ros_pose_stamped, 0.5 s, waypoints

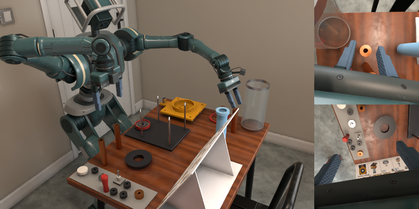R 365 -321 332, 0 0 -100, 0 100 0, 110. L 690 183 160, 49 -13 -86, -26 -97 0, 41. Base. Camera 1029 -1024 818, -48 74 -47, 85 53 -4
right_pose: {position: {x: 0.3653, y: -0.3209, z: 0.3322}, orientation: {x: 0.000, y: 1.000, z: 0.000, w: 0.000}}
right_gripper: {position: 0.1100}
left_pose: {position: {x: 0.6898, y: 0.1831, z: 0.1599}, orientation: {x: 0.957, y: -0.125, z: 0.259, w: 0.035}}
left_gripper: {position: 0.0407}
base: {forward: 0.0000, left: 0.0000, turn_left: 0.000}

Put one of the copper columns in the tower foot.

right_pose: {position: {x: 0.3652, y: -0.3210, z: 0.3321}, orientation: {x: 0.000, y: 1.000, z: 0.000, w: 0.000}}
left_pose: {position: {x: 0.6901, y: 0.1806, z: 0.1115}, orientation: {x: 0.958, y: -0.127, z: 0.255, w: 0.031}}
